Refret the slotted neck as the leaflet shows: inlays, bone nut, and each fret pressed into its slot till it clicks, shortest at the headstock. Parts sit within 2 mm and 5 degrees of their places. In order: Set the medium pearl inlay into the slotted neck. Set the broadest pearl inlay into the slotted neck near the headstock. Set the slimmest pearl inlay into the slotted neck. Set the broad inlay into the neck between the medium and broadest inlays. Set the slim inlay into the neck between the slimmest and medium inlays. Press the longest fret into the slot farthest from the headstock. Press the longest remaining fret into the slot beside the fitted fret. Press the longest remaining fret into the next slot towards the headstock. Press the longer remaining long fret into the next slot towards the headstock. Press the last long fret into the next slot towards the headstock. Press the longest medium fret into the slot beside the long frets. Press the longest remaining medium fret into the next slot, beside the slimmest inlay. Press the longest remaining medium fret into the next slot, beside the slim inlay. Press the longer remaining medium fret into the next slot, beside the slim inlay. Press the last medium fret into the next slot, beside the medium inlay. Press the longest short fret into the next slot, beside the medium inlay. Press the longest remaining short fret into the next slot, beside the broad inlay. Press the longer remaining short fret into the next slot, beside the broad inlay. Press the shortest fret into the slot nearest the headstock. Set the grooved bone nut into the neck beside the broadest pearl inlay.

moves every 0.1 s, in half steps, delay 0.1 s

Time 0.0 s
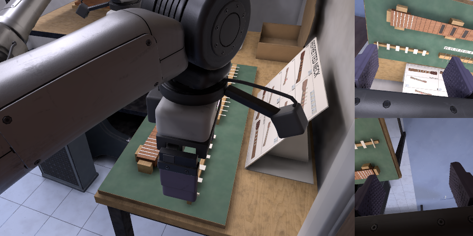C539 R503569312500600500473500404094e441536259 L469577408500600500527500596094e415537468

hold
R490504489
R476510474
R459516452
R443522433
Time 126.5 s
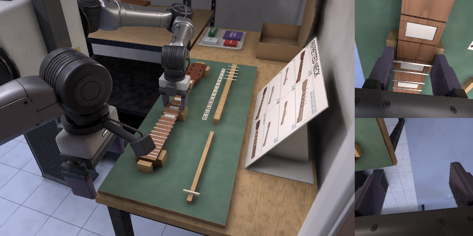C539 R464596331500600500472500404094e401558280 L495645449500600500595500470054e499597530

L502508501
L499508502
L500508500
L500510500
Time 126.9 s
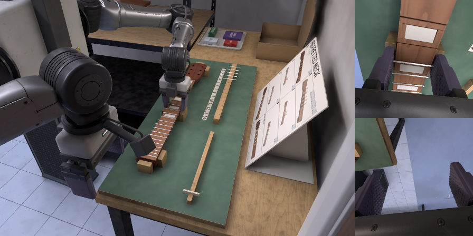C539 R464596331500600500472500404094e401558280 L495647449500600500595500470054e498598531

L500514500
L500516500
hold
hold
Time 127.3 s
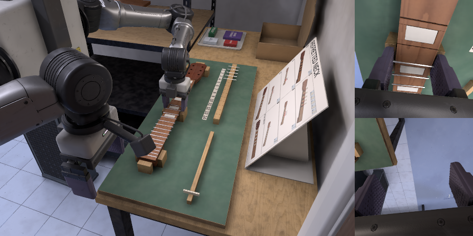C539 R464596331500600500472500404094e401558280 L495647449500600500595500470054e498598531

L500512500
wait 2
L500504500
L500498500
L500496500
hold
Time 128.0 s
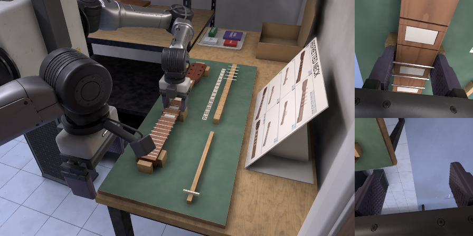C539 R464596331500600500472500404094e401558280 L495647449500600500595500470054e498598531

hold
hold
L500500500
L500502500500500500510
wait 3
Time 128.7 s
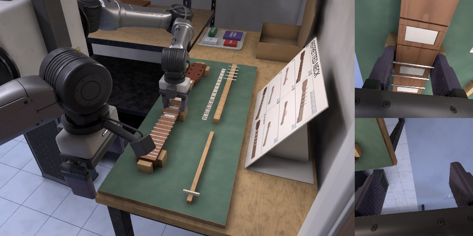C539 R464596331500600500472500404094e401558280 L495647449500600500595500470061e498598531

hold
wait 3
L500490500
L504480505
L523472521
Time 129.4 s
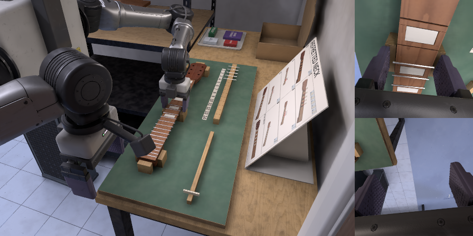C539 R464596331500600500472500404094e401558280 L495646449500600500595500470064e498597531

L545472541
L564482561
L574492572
L579498575e465472551
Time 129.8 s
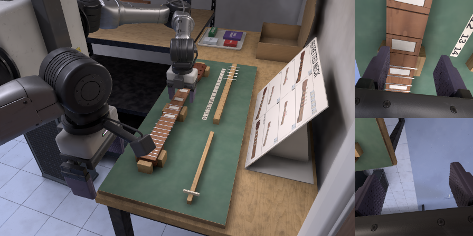C539 R464596331500600500472500404094e401558280 L505642459500600500595500470064e493592541

L579500575
L579500575
L579500575
L579500575
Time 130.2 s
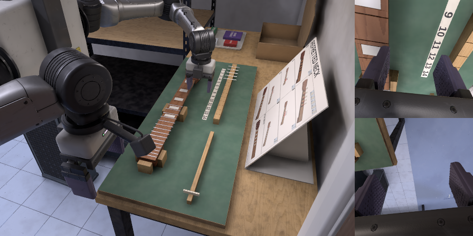C539 R464596331500600500472500404094e401558280 L521641474499600500595500470064e487588549

L579500575
L579500575
L579502575
L578510572
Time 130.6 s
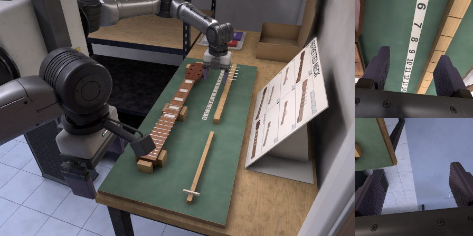C539 R464596331500600500472500404094e401558280 L538642490499600500595501470064e484587551

L571520565
L548532545
L525540524e507506492
L508530507
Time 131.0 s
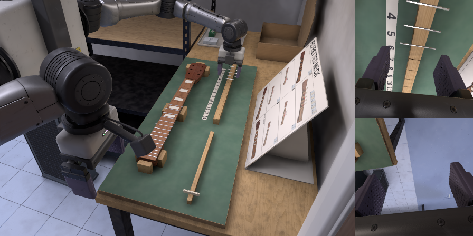C539 R464596331500600500472500404094e401558280 L550646502499600500595500470064e485589550

hold
hold
L500500500
L500502500
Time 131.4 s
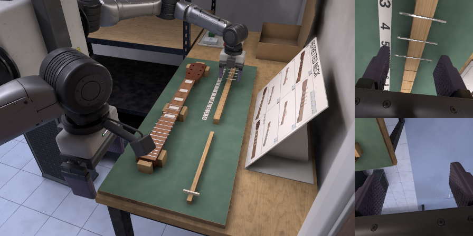C539 R464596331500600500472500404094e401558280 L551649503500600500595500470064e486589550

L500510500
L502518501
L501516503
L500510500
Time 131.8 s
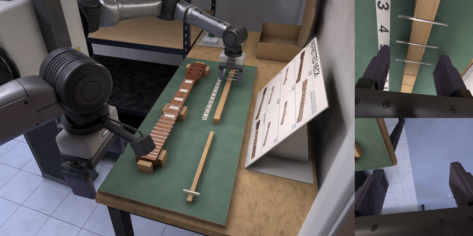C539 R464596331500600500472500404094e401558280 L551651503500600500595500470064e486590549

hold
hold
L500500500500500500479
hold
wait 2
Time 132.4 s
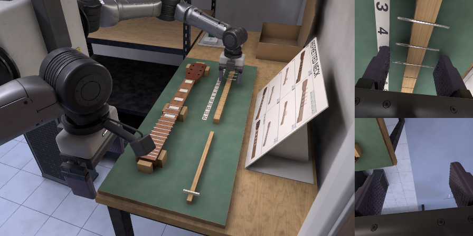C539 R464596331500600500472500404094e401558280 L551652503500600500595500470063e486590549

hold
hold
hold
hold
L497476498
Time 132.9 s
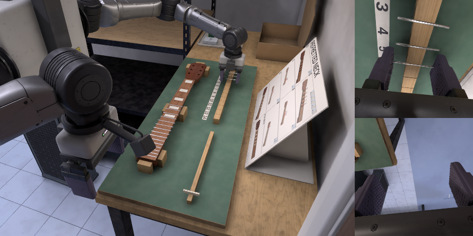C539 R464596331500600500472500404094e401558280 L551652503500600500595500470054e486590549

L489452491
L466446471
L442458449
L425476434
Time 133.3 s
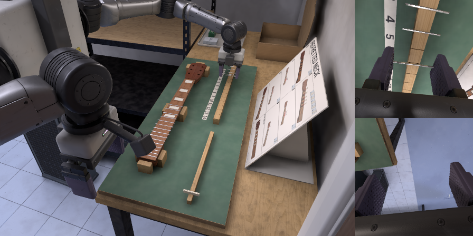C539 R464596332500600500472500404094e401558280 L546643499500600500595500470054e484587551

L419492429
L416502427
L416502427e510502492
L415502428
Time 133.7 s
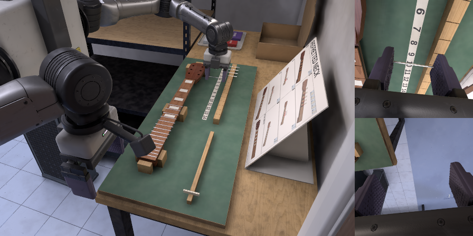C539 R464596331500600500472500404094e401558280 L530641484500600500595500470054e484587551

L417500428
L416500427
L416502427
L417504428
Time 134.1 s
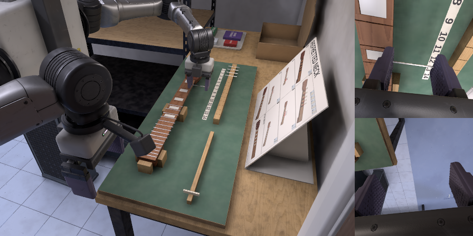C539 R464596331500600500472500404094e401558280 L512641469500600500595500470054e489590546

L422506432
L442514449
L465522470
L484518488
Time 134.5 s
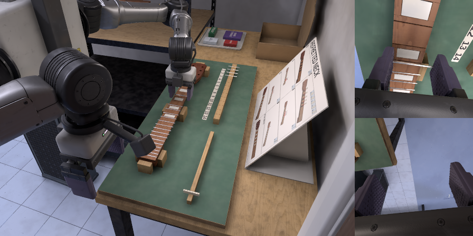C539 R464596331500600500472500404094e401558280 L498644457500600500595500470054e495595538

L495508497
hold
hold
hold
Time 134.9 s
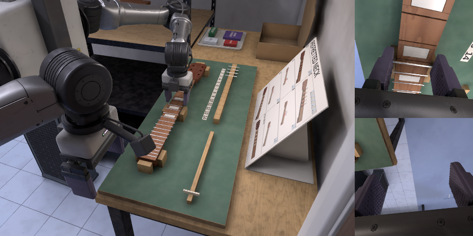C539 R464596331500600500472500404094e401558280 L497645456500600500595500470054e495596537

hold
hold
L502500501
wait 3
L500502500
L500506500
L500510500
L500510500
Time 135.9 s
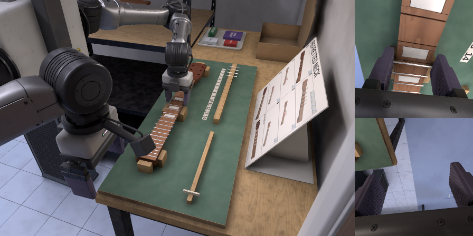C539 R464596331500600500472500404094e401558280 L497646456500600500595500470054e495596537

L500510500
L500510500
L500514500
L500516500
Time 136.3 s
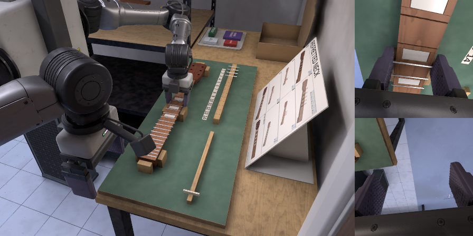C539 R464596331500600500472500404094e401558280 L497647456500600500595500470054e494596537

hold
hold
hold
L502502501
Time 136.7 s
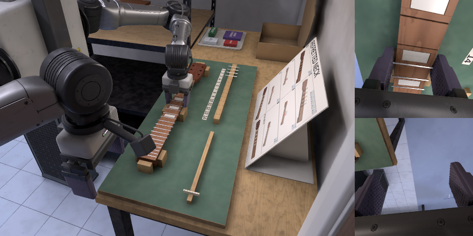C539 R464596331500600500472500404094e401558280 L497647456500600500595500470054e494597537

L502496501
L502494501
hold
hold
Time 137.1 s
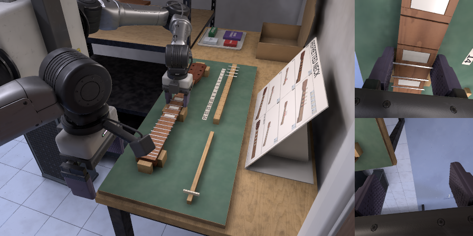C539 R464596331500600500472500404094e401558280 L497647456500600500595500470054e494597537

hold
L502498501
L502502501501500498510
hold
L502500501500500500500
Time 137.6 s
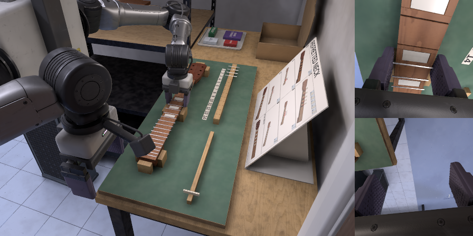C539 R464596331500600500472500404094e401558280 L497647456500600500595500470054e494597537

hold
hold
L498500499
hold
hold
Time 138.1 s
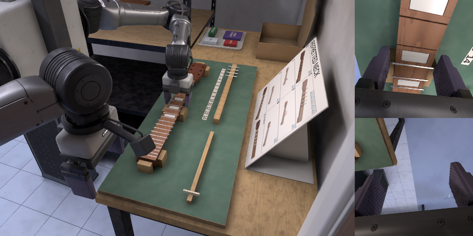C539 R464596331500600500472500404094e401558280 L497647456500600500595500470064e494597537

hold
L500490500
L502480504500500500497e501482503
L522472522
L544474543
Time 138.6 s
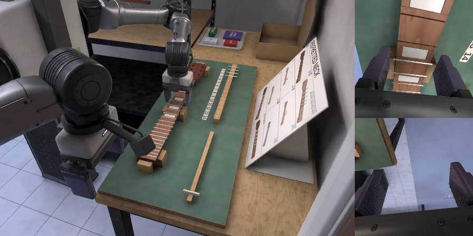C539 R464596331500600500472500404094e401558280 L499644457500600500595500470061e494593539

L564482561
L572492571
L577498574
L579500575
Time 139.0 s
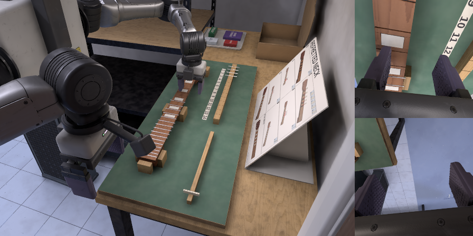C539 R464596331500600500472500404094e401558280 L513641471500600500595500470061e487589548

L581500576
L579500578
L579500575
L579500575
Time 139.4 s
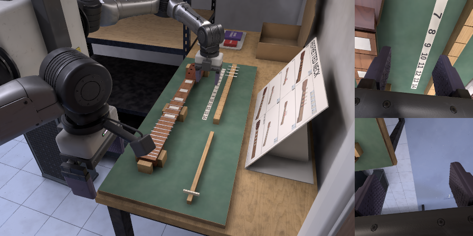C539 R464596331500600500472500404094e401558280 L530641487500600500595500470061e482587553

L579500575
L579502575e503490499
L576510571
L572520566
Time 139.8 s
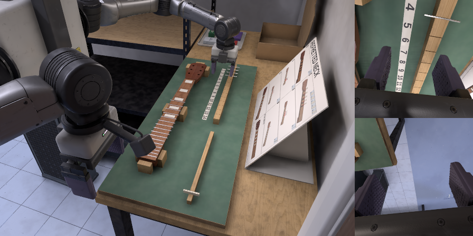C539 R464596331500600500472500404094e401558280 L546642503500600500595500470061e482586553

L550534546
L526540523
L508530507
hold
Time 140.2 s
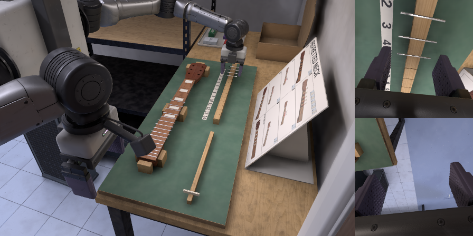C539 R464596331500600500472500404094e401558280 L553649510500600500595500470061e484588551

hold
hold
L500510500
L500518500
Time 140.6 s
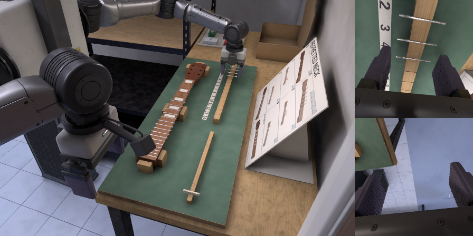C539 R464596331500600500472500404094e401558280 L553649510500600500595500470061e484588551

L498516499
L501508498
hold
hold
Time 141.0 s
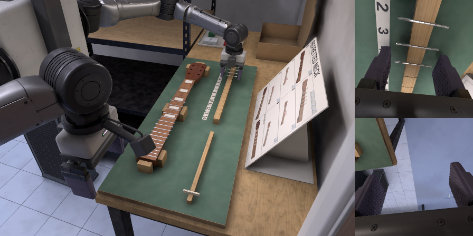C539 R464596331500600500472500404094e401558280 L553652510500600500595500470061e485589551

hold
L499500502500500500477
hold
hold
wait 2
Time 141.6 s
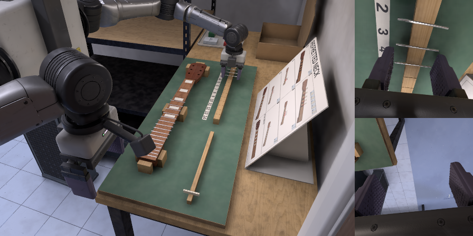C539 R464596331500600500472500404094e401558280 L553652510500600500595500470050e484589551

hold
hold
hold
L496476495
L490454489
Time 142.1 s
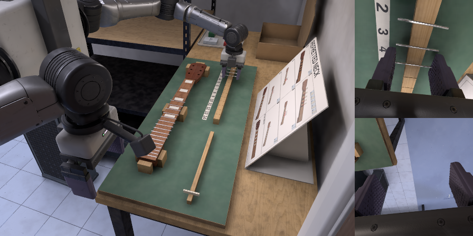C539 R464596331500600500472500404094e401558280 L553650510500600500595500470049e484589551

L466448471
L441460451
L424476436
L419490429
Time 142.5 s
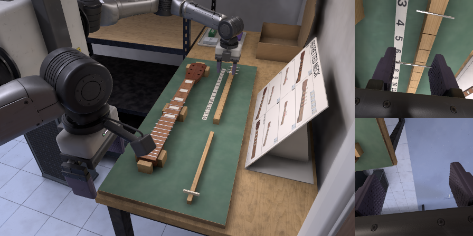C539 R464596331500600500472500404094e401558280 L542642501501600500595500470049e481586554

L417500428e495498504
L416502429e500500500
L416502429e506504494
L416502427e514506488
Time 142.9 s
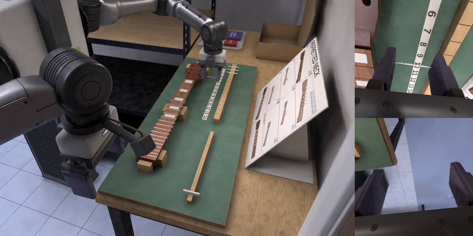C539 R464596331500600500472500404094e401558280 L525641486500600500595500470049e481586554

L416500427
L417502428
L416502429
L422506432
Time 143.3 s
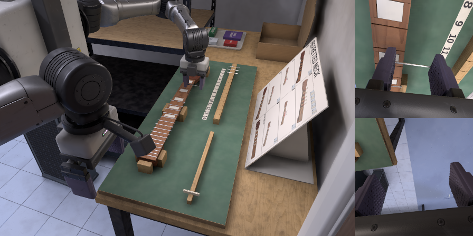C539 R464596331500600500472500404094e401558280 L508642471500600500595500470049e486589549

L442516449
L465524470
L485518486
hold
